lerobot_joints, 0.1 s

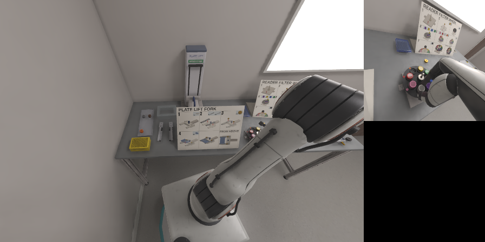R joints 77 20 122 71 21 -88, 280 -518 62, 15 9 -98, 48 -87 0, 8, tips 22 47 177, 22 88 178, 10 64 89, -14 61 79, -31 59 73. Torso joints 503. Base. Camera 14 130 767, 62 -20 -76, -31 -95 0
{"j1.pos": 77.1, "j2.pos": 19.9, "j3.pos": 121.5, "j4.pos": 71.3, "j5.pos": 20.7, "j6.pos": -88.4, "grip.pos": 6, "thumb_x.pos": 22.5, "thumb_y.pos": 46.8, "thumb_z.pos": 176.5, "index_x.pos": 22.3, "index_y.pos": 87.6, "index_z.pos": 178.0, "middle_x.pos": 9.7, "middle_y.pos": 63.7, "middle_z.pos": 89.0, "ring_x.pos": -14.3, "ring_y.pos": 60.6, "ring_z.pos": 79.5, "little_x.pos": -31.1, "little_y.pos": 59.3, "little_z.pos": 72.6, "t1.pos": 503.3, "forward.pos": 0.0, "left.pos": 0.0, "turn_left.pos": 0.0}

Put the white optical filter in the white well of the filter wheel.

{"j1.pos": 77.1, "j2.pos": 20.3, "j3.pos": 121.6, "j4.pos": 73.2, "j5.pos": 20.5, "j6.pos": -90.2, "grip.pos": 0, "thumb_x.pos": 23.6, "thumb_y.pos": 56.0, "thumb_z.pos": 174.3, "index_x.pos": 23.8, "index_y.pos": 78.8, "index_z.pos": 175.0, "middle_x.pos": 9.7, "middle_y.pos": 63.7, "middle_z.pos": 89.0, "ring_x.pos": -14.8, "ring_y.pos": 60.5, "ring_z.pos": 79.7, "little_x.pos": -30.4, "little_y.pos": 59.0, "little_z.pos": 72.9, "t1.pos": 503.3, "forward.pos": 0.1, "left.pos": 0.1, "turn_left.pos": 0.0}
